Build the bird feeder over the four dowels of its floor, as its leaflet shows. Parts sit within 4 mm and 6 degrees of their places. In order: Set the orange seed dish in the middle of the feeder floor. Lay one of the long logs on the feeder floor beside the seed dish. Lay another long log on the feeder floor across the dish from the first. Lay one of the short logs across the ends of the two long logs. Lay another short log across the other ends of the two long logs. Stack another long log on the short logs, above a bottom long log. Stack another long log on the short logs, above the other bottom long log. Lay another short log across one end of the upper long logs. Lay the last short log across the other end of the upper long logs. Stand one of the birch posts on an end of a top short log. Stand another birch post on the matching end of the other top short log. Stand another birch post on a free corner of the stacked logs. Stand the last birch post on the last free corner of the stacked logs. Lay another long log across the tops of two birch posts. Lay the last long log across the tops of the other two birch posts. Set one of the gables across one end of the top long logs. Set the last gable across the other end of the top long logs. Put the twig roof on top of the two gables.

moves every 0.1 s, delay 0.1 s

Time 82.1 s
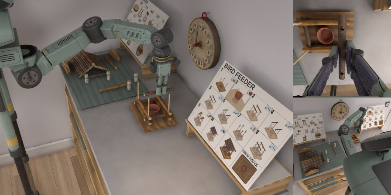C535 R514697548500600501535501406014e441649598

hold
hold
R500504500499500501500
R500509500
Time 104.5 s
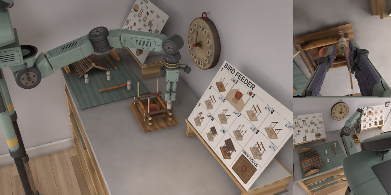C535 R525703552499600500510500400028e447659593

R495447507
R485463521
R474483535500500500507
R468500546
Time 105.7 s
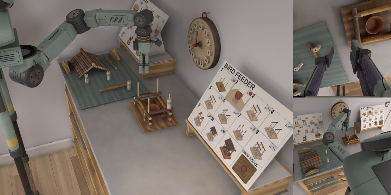C535 R494696594500600500512500401035e416652630

R475539535500499500500
R475538534
R476538533
R479534530
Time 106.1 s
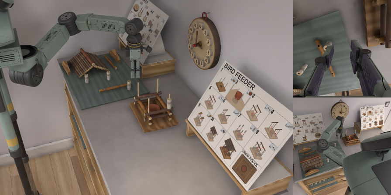C535 R483712609500600500513500401035e402659641

R483528524
R488519517
R492512510
R496505505
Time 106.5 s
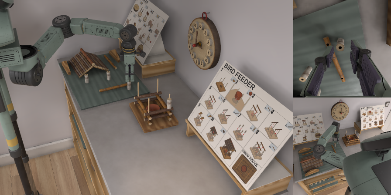C535 R477722618500600500513500401035e392665646

R499501501500500500500
hold
hold
R500506500
R500512499
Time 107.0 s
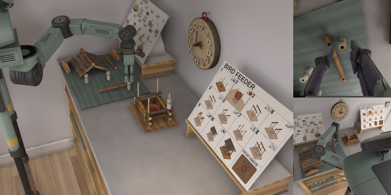C535 R476723618500600500513500401035e391666647

R500517499
R500517499
R500514500
R500508500
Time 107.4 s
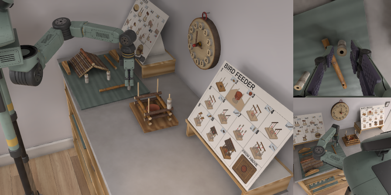C535 R476730618500600500513500401035e391669647

R500503500
hold
hold
R500501500500499500476
hold
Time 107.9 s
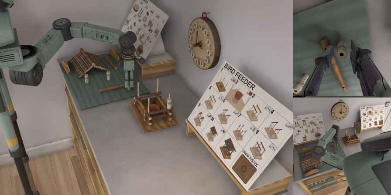C535 R476731618500600500513500401035e391670648

R500501500500500500500
hold
hold
hold
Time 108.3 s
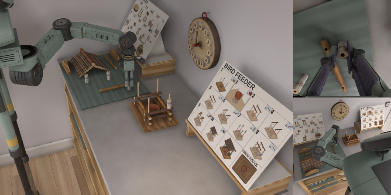C535 R476731618500600500513500401018e391670648

hold
R500500500500500500492
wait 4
R500492500
R502482498500499500500
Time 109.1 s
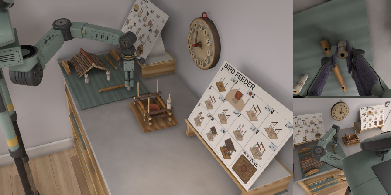C535 R476731618500600500513500401017e391670648

R508469493500497500500
R515460487500495500500
R522459479500492500500
R527462474500489500500
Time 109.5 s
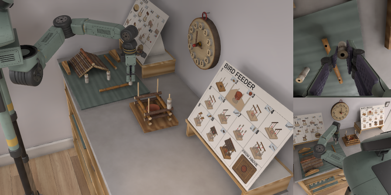C535 R480720615500600500517500401017e394664645

R530464471500488500500
R532463471500488500500
R531464471500489500500
R530466471500489500500
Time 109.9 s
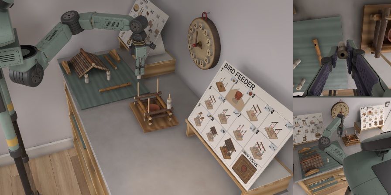C535 R492704604499600500533500406017e408655636

R530468471500488499500
R532471470500488499500
R530483473501489499500
R525495477501490500500
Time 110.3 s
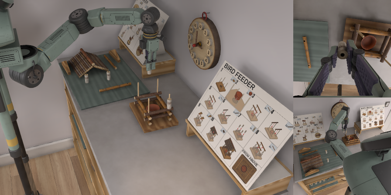C535 R505691592500600499548500412017e422649623

R518503483500493500500
R511505489500496499500
R505504496500498499500
R502501499
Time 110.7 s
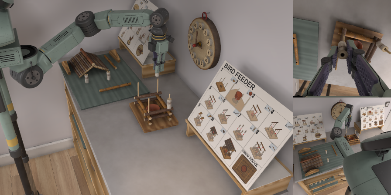C535 R513690584499600500557500418017e430649615

hold
hold
R500504500499500499500
R500508501498500499500
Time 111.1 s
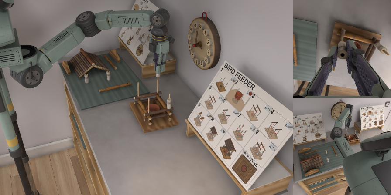C535 R513690584500600500558500418017e430649614

R500511501
R500511500
R500514500
R500518500
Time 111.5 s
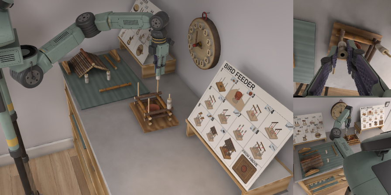C535 R513694584501600498558498419017e430651616

R500526500
R500532500
R500533500e501518508
R500527500
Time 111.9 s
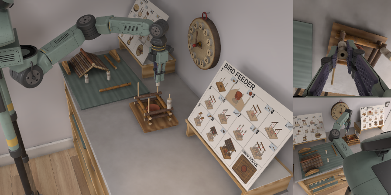C535 R513704584501600498558498418017e430655619

R500518500
R500511500
hold
hold
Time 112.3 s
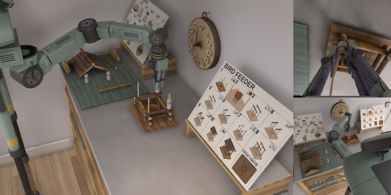C535 R513713584501600498558498418017e430660621

R500500500
hold
R500500500500500500510
hold
hold
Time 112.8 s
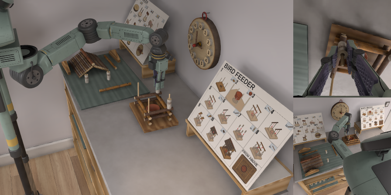C535 R513713584501600498558498418018e430660621

hold
R500499500
R500492500
R500483500
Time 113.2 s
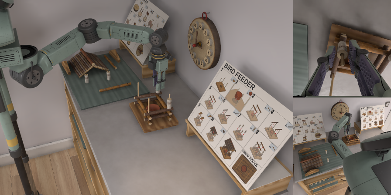C535 R513713584501600498558498418028e430660621

R500468500
R500456500
R500448500
R497450502
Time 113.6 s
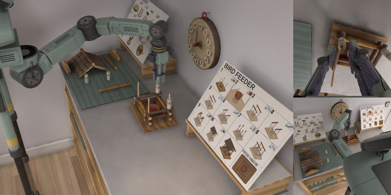C535 R513701584501600498558498418028e430655618

R486464512500501500500
R475482523500502500507
R467502531500503500500
R465516532500504501500
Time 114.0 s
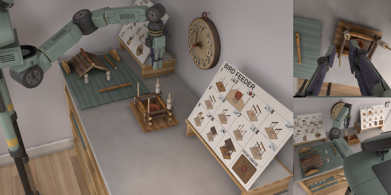C535 R508686589501600498557498418028e425647620

R464523533500504501500
R464524533500504501500
R463524533500503501500
R464523532500503501500
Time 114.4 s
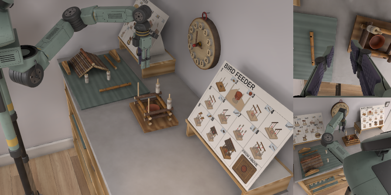C535 R493694603501600499552498415035e409650634

R463524533500504501500
R464523533501504500500
R464523532501503500500
R464523533500503501500e460517516
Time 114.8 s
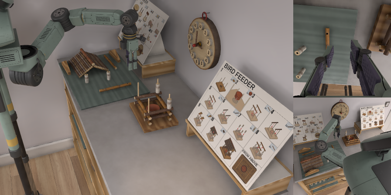C535 R477704616501600499547499412035e392655644

R463523533500504501500e460519514
R464523533500504501500
R464523532500503501500
R466522531500503501500
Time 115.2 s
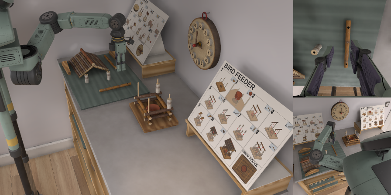C535 R462713630500600499543499410035e374662649

R469520528500503500500
R476515522501503500500
R483511515
R490506509
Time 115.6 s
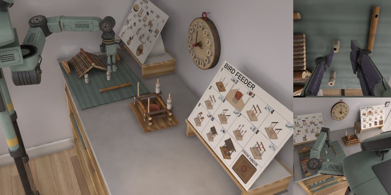C535 R449721641500600500539499408035e359668651

R495503504
hold
hold
hold
R501505500
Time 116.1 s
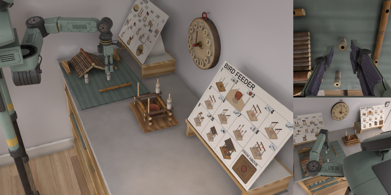C535 R446723644500600500539500408035e357669651

R501510499
R501515499500501500500
R500516500
R500513500
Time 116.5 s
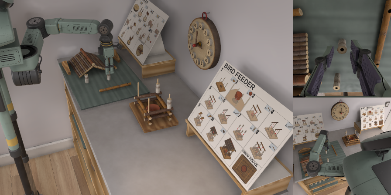C535 R447727643500600500538500408035e357670651

R500508500
R500503500
R500501500
R500500500500500500476
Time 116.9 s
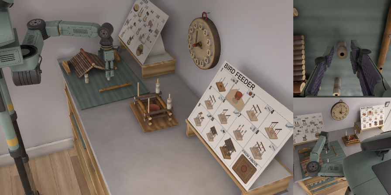C535 R447731643500600500538500407035e357672651

hold
R500501500
hold
hold
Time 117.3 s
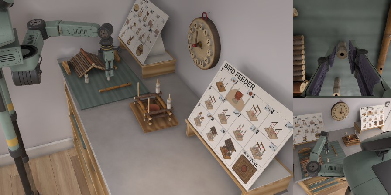C535 R447731643500600500538500407023e357672651

hold
hold
R500500500500500500492
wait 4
R501492498
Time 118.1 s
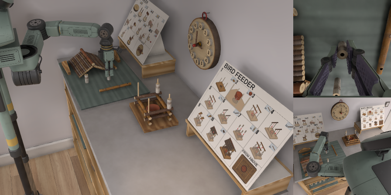C535 R447731643500600500538500407018e357672651

R502482495500501500500
R507471487500505500500
R513465477500509500500
R519467466500513501500
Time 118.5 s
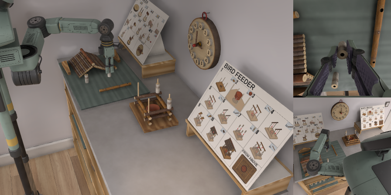C535 R449722640500600500533500406018e358669651

R522470459500516501500
R524473456499517500500
R524475457499516500500
R524474456500517500500
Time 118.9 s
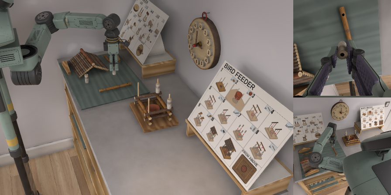C535 R458710623500600500512500401018e371662649

R524475456500517500500
R524475456499517500500
R524474456499517500500
R523474457500516499500e540490483
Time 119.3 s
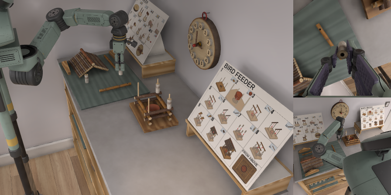C535 R468699605499600500487500401018e387656645

R524475456500516499500
R524476456500517500500
R524478456500517500500
R525484454500517500500
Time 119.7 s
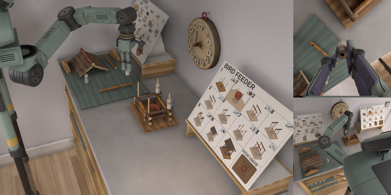C535 R478689586499600500463500407018e404651637

R526492453500518499500
R526500452500519499500
R526504451499519499500
R526507451499518500500
